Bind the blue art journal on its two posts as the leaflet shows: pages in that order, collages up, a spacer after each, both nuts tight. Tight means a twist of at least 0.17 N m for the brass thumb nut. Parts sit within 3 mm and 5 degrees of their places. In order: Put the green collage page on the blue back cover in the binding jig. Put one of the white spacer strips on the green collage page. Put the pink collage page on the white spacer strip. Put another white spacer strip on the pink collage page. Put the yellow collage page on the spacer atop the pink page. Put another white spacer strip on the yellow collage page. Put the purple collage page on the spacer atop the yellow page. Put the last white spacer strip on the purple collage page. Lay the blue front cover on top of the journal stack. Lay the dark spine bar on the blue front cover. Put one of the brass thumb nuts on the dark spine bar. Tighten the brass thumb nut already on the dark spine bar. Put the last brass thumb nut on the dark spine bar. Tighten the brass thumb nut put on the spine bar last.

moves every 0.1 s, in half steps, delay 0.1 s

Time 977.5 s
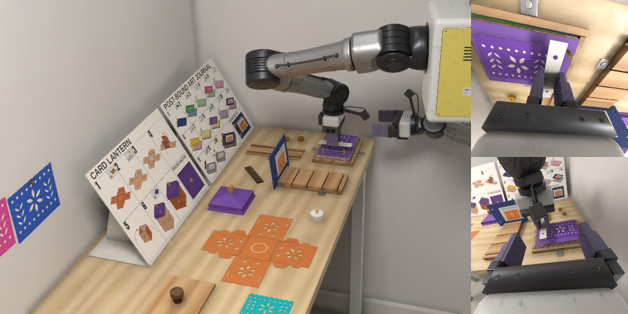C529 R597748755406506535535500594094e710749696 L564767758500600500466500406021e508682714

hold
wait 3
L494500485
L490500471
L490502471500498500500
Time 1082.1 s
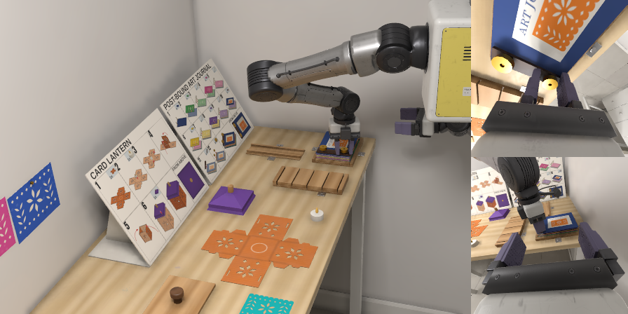C529 R614745749406506535535500594094e725750688 L571771749500600500598500519032e509690709

L500500500500390500500e500502497
L500500500500390500500
L499500502500390500500
L500500500500388500500
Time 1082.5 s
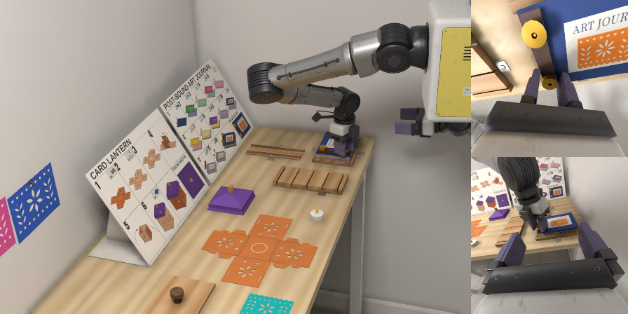C529 R614745749406506535535500594094e725750688 L571771749500600500552500586032e509691708

L500500500500388500500
L500500500500416500500
L500500500500460500500
hold
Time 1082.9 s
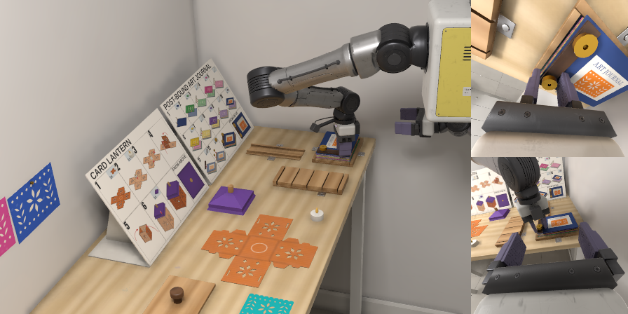C529 R614745749406506535535500594094e725750688 L571771749500600500485500599032e510693707

hold
L501500498500500500468
hold
hold
hold
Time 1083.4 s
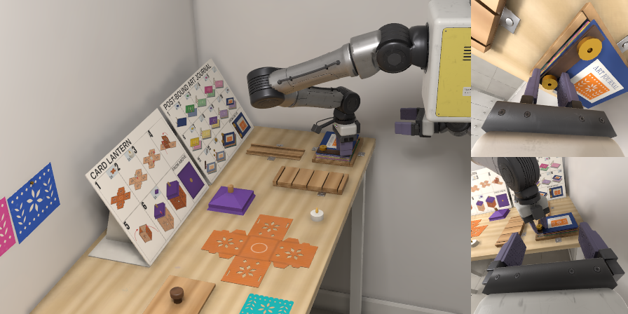C529 R614745749406506535535500594094e725750688 L572771749500600500483500599031e510693707

hold
hold
hold
hold
L500500500500524500500
